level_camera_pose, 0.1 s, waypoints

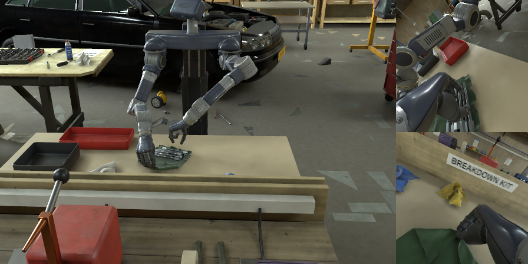R -211 889 1542, 26 94 -22, -12 -19 -97, 0, tips 14 41 125, 19 53 126, 4 51 125, -13 47 122, -28 49 110. L -112 870 1742, -6 100 -1, 97 6 -23, 15, tips 15 -25 124, 15 -68 125, 6 -43 75, -10 -40 66, -21 -39 59. Base. Camera 1744, 0 43 90, 100 1 0
R447722635526594478488481403000t500500500i500500500m500500500r500500500l500500500 L472717686494600499597506477015t500500500i500500500m500500500r500500500l500500500 B500500500

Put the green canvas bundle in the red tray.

R447722635529593479490481402000t503527488i500482493m501494497r500501500 L470719687494600496596505472016i499500500l500500499
